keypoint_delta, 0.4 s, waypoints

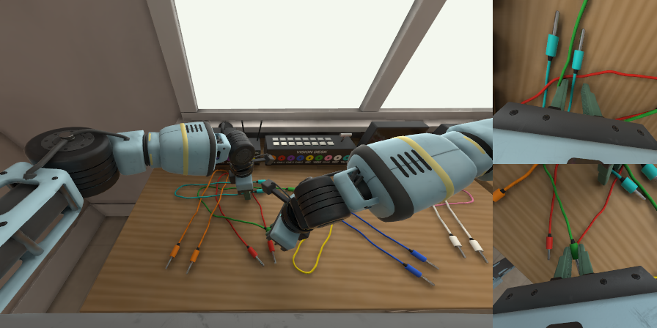R 70 445 182, -26 95 16, 52 0 85, 13. L 3 490 337, 11 99 1, 7 0 -100, 26. Base. Head 0 46. Camera 503, 0 72 70, 100 0 0

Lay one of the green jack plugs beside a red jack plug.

R426510436521502531518502500 L507502503531494500534494500 B500500500
